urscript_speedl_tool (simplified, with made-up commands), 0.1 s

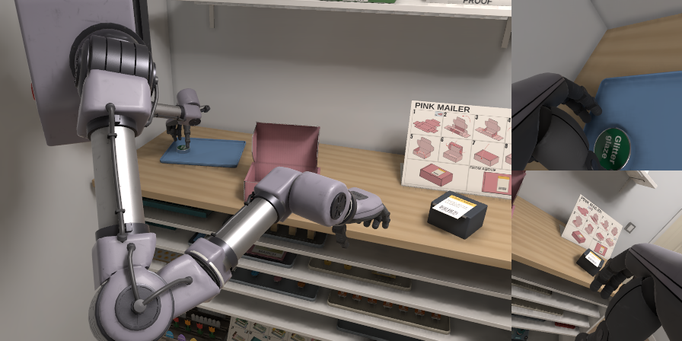R 200 498 744, 21 94 26, 62 -34 71, 52, tips 15 13 124, 24 80 126, 5 80 125, -14 81 121, -35 81 109. L -286 686 1655, 0 100 -1, 57 -1 -82, 72, tips 15 -3 125, 24 -90 126, 5 -90 125, -11 -40 66, -27 -38 59. Base. Camera 1593, 0 44 90, 100 -1 0

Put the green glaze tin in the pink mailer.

right: speedl(in_tool([0.000, 0.000, 0.000, 0.00, 0.00, 0.00]), a=5)
right: rq_move(117)
right: set_thumb([0.000, 0.000, 0.000])
right: set_index([0.000, 0.000, 0.000])
right: set_middle([0.000, 0.000, 0.000])
right: set_ring([0.000, 0.000, 0.000])
right: set_little([0.000, 0.000, 0.000])
left: speedl(in_tool([-0.005, 0.002, 0.087, 0.00, 0.00, 0.00]), a=5)
left: rq_move(64)
left: set_thumb([0.000, 0.000, 0.000])
left: set_index([0.000, 0.000, 0.000])
left: set_middle([0.000, 0.000, 0.000])
left: set_ring([0.000, 0.000, 0.000])
left: set_little([0.000, 0.000, 0.000])
set_base([0.000, 0.000, 0.00])
